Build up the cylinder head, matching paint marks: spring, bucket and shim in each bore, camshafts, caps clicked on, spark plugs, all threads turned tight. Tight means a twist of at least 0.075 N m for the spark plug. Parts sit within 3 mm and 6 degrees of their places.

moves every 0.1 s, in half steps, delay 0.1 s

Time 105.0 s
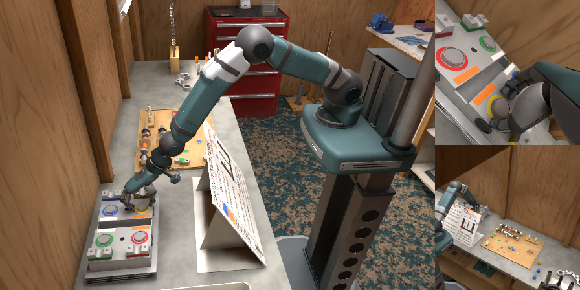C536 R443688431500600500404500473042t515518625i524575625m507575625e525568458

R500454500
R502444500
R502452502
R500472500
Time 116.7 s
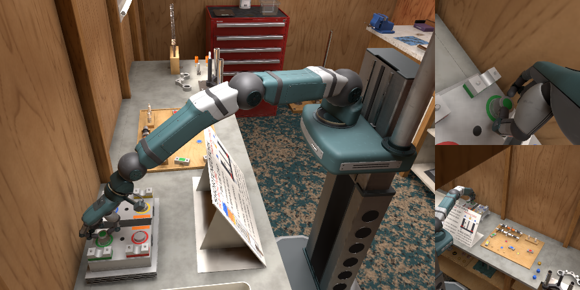C536 R423688399500600500408500461012t517528606i518566608m506545563e520596445

R500522500t499502499i501496498
Rt500501500i500498500
R500504500t500499500i500501500
Rt500496500i500503500
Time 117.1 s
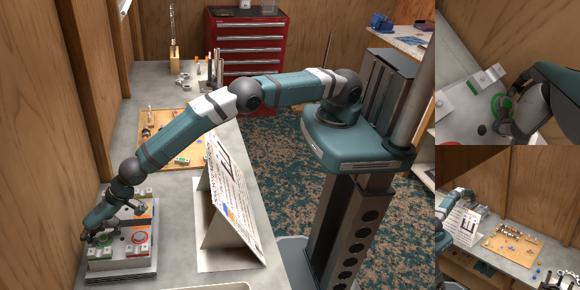C536 R423690399500600500408500461013t517528606i518566608m506545563e520598445

Rt499494501i499505500
Rt499496500
Ri499503500m500499503
Rm500500506
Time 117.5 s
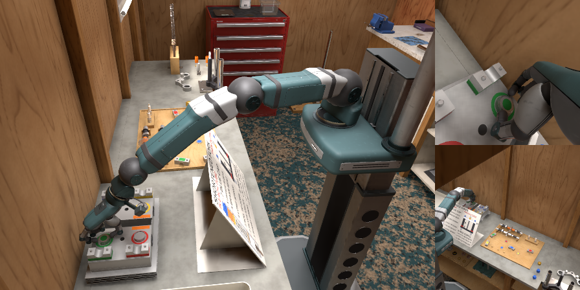C536 R423691399500600500408500461020t517522607i517571608m506544564e520598445

Rm500500506
Rm500500506
Rm500499505
Rm500499504
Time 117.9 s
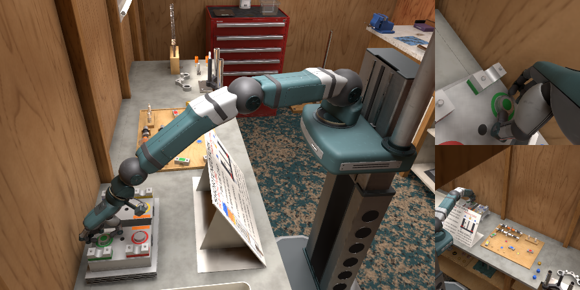C536 R423691399500600500408500461020t516522606i517571608m506544572e520598445

hold
R500496500
R500476500m500500501
R500454502t500498500i500502500
